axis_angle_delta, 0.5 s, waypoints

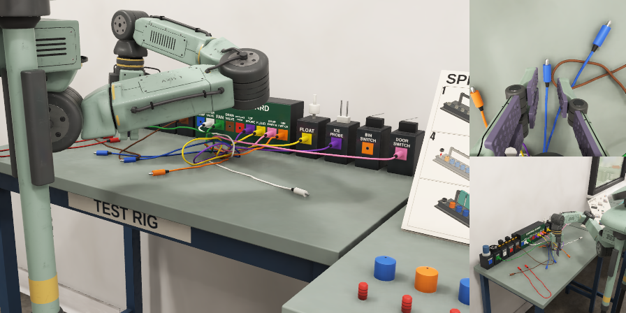R 514 159 78, -6 4 -100, 50 86 1, 22. Base. Camera -339 -953 394, 72 65 -26, 67 -74 1

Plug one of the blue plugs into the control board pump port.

position: 1.1 -0.9 -5.8; rotation: 0.73 -0.67 0.14 8.0; gripper: 1.6
base: 0.0 0.0 0.0
